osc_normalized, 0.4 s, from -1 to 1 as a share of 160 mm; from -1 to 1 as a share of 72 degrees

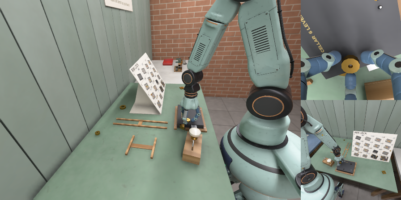R 231 -127 50, 0 0 -100, -60 80 0, 33, tips 0 -25 147, 21 12 147, -22 12 147. Base. Camera 290 495 524, 20 -85 -49, -98 -20 -6

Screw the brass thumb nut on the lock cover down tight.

[0.000, 0.000, 0.000, 0.000, 0.000, 0.000, 0.88, 0.000, 0.038, -0.001, -0.046, -0.025, 0.001, 0.041, -0.024, 0.001, 0.000, 0.000, 0.000]
